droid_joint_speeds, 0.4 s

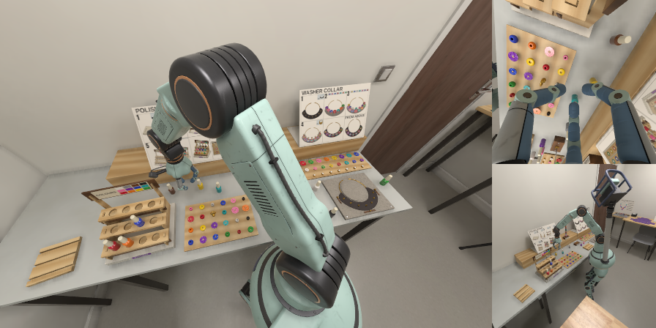R joints -8 27 102 -1 45 50, 490 69 983, 1 0 -100, 75 -66 1, 29, tips 0 -23 146, 20 11 146, -19 11 146. Torso joints 307. Base. Head -43 49. Camera 27 157 1557, 48 -45 -75, -68 -73 0

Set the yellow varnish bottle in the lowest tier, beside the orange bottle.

[0.30, 0.47, -0.45, 0.06, -0.03, -0.24, 0.79, 0.000, 0.000, 0.000, 0.000, 0.000, 0.000, 0.000, 0.000, 0.000, 0.000, 0.000, 0.000, 0.000, 0.00, 0.00]
